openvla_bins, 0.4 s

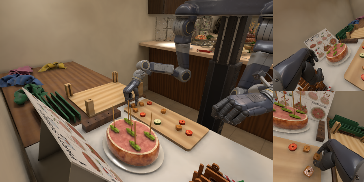R -22 76 909, 15 97 17, -87 21 -46, 12, tips 15 28 124, 15 66 126, 6 44 68, -10 40 60, -22 40 55. L 261 96 496, -47 75 47, 87 32 37, 14, tips 17 -26 107, 18 -67 108, 6 -43 74, -10 -40 66, -21 -39 59. Base. Camera 489, 1 -90 -43

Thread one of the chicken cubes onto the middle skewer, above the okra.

128 102 111 128 146 137 0 128 128 128 128 128 128 128 128 127 128 128 128 128 128 128 128 128 128 128 128 128 37 128 128 128 128 128 128 128 128 128 128 128 128 128 128 128 128 128 128
